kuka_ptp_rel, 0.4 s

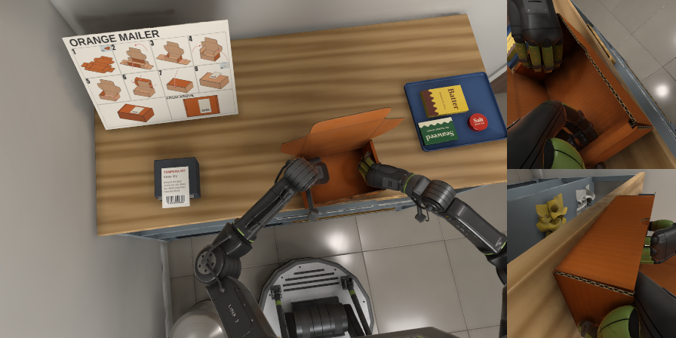R joints 29 41 -41 109 -132 47 114, 530 -141 27, 77 -7 -64, -1 99 -12, 3, tips 18 41 123, 21 59 124, 5 59 124, -13 59 121, -27 60 109. L joints 56 25 -59 91 62 -81 -32, 500 71 26, 13 29 -95, -15 95 27, 28, tips 15 -29 124, 21 -71 125, 4 -72 125, -13 -68 121, -27 -68 109. Torso joints 438. Base. Camera 309 257 1026, 24 -4 -97, -13 -99 1

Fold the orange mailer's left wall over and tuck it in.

R: GRIP(0.0)
L: PTP_REL {A1 -7.07, A2 6.07, A3 7.64, A4 2.32, A5 9.72, A6 10.37, A7 -9.99}
L: GRIP(7.7)
L: SET_thumb({thumb_x 0.1, thumb_y -4.8, thumb_z -1.6})
L: SET_index({index_x -0.8, index_y 3.5, index_z -0.8})
L: SET_middle({middle_x -0.2, middle_y 2.5, middle_z -0.8})
L: SET_ring({ring_x 0.1, ring_y 2.3, ring_z -0.4})
